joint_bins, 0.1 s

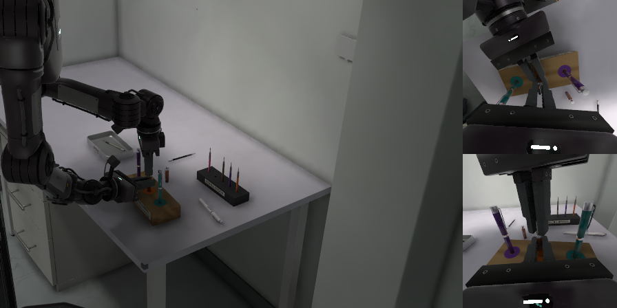R joints -3 6 -74 57 45 17 -154, 349 96 75, 84 50 -21, 51 -86 0, 10. L joints -5 2 -37 95 73 -88 146, 347 95 115, 0 0 -100, -3 100 0, 9. Torso joints 900. Base. Camera 204 -1386 998, 22 85 -48, 97 -22 6

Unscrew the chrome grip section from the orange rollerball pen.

128 128 128 128 128 128 128 1 131 133 123 130 131 122 130 0 128 128 128 128
